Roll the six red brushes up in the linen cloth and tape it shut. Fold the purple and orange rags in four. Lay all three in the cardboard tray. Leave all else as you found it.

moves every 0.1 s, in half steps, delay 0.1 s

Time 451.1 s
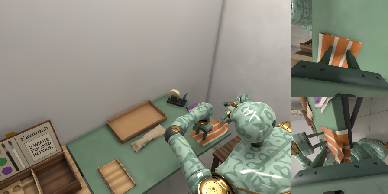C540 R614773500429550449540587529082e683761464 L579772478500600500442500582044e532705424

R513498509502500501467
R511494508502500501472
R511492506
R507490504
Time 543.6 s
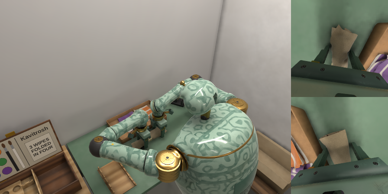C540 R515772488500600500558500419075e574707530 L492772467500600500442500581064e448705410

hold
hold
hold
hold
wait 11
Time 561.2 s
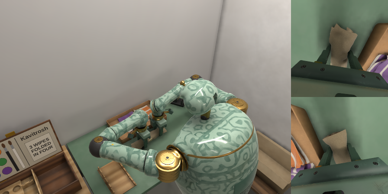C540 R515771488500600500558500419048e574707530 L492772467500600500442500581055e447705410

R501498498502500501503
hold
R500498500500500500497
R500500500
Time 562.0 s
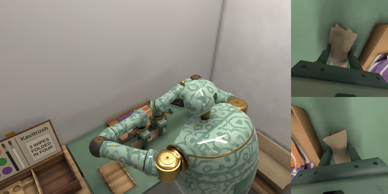C540 R515771488500600500558500419048e574707530 L492772467500600500442500581055e447705410

R501498498500500500503
hold
hold
R502500501500500500497
hold
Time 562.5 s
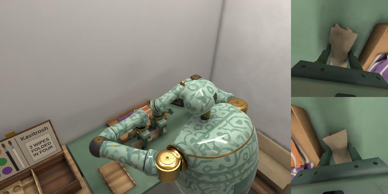C540 R515771488500600500558500419049e574707530 L492772467500600500442500581055e447705410

hold
hold
hold
hold
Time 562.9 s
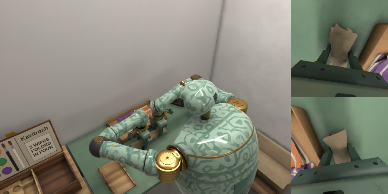C540 R515771488500600500558500419048e574707530 L492772467500600500442500581055e447705410

R501498498500500500497 L502498501500500500497
R500498500500500500496 L502498501500500500508
hold
L501500498500500500497
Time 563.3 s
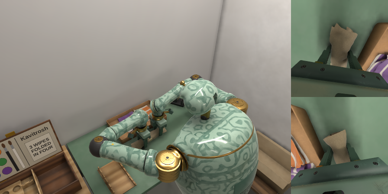C540 R515771488500600500558500419044e574707530 L492771467500600500442501581053e448705410

hold
hold
hold
hold
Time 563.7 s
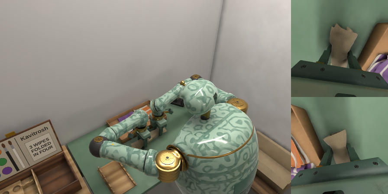C540 R515771488500600500558500419044e574707530 L492772467500600500442501581050e448705410

hold
L500498500502500501503
hold
L501498498500500500500
L501500498500500500497
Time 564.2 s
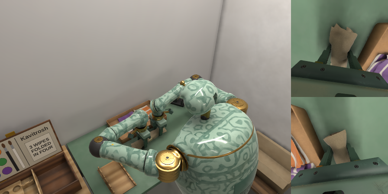C540 R515771488500600500558500419044e574707530 L492771467500600500442500581053e447705410

hold
hold
hold
hold
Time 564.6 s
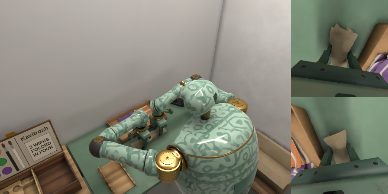C540 R515771488500600500558500419044e574707530 L492772467500600500442500581050e447705410

hold
L500498500500500500503
hold
L500498500500500500497
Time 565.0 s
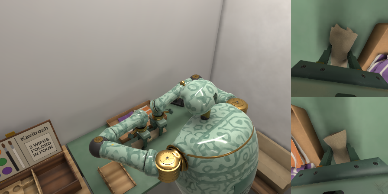C540 R515771488500600500558500419044e574707530 L492771467500600500442500581053e447705410

hold
hold
hold
hold
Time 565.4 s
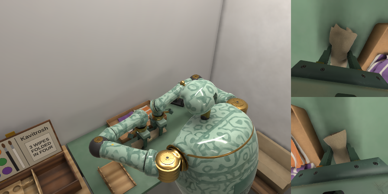C540 R515771488500600500558500419044e574707530 L492771467500600500442500581050e447705410

hold
L503500499500500500503
hold
L501498498500500500497
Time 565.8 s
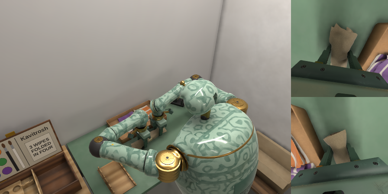C540 R515771488500600500558500419044e574707530 L492772467500600500442500581053e447705410

hold
hold
hold
hold
hold
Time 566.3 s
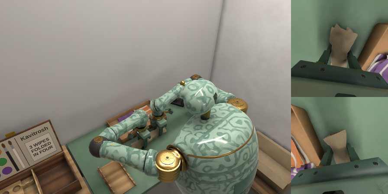C540 R515771488500600500558500419044e574707530 L492771467500600500442500581050e447705410

L500500500500500500503
hold
hold
L501498498500500500497
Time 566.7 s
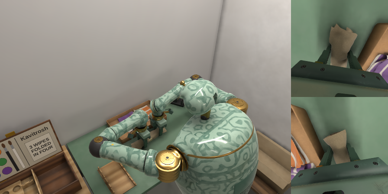C540 R515771488500600500558500419044e574707530 L492772467500600500442500581053e447705410

hold
hold
hold
hold
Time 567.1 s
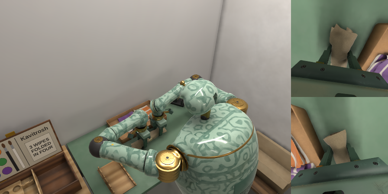C540 R515771488500600500558500419044e574707530 L492771467500600500442500581050e447705410

hold
L503500499500500500503
hold
L500498500500500500497
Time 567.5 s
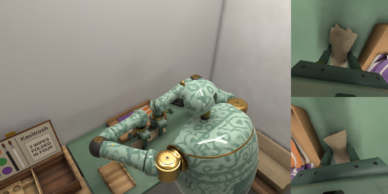C540 R515771488500600500558500419044e574707530 L492772467500600500442500581053e447705410

L500498500
hold
hold
hold
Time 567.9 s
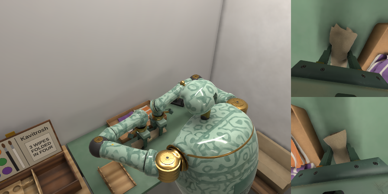C540 R515771488500600500558500419044e574707530 L492771467500600500442500581050e447705410

R500500500500500500497 L501500498500500500497
R500500500500500500496 L501500498500500500508
hold
R501498498500500500497 L500498500
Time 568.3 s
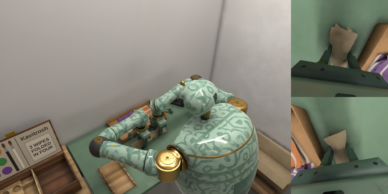C540 R515772489500600500558500419041e574707530 L492772467501600500442500581048e447705410

hold
hold
R501498498500500500497 L501498498500500500497
L501498498500500500496
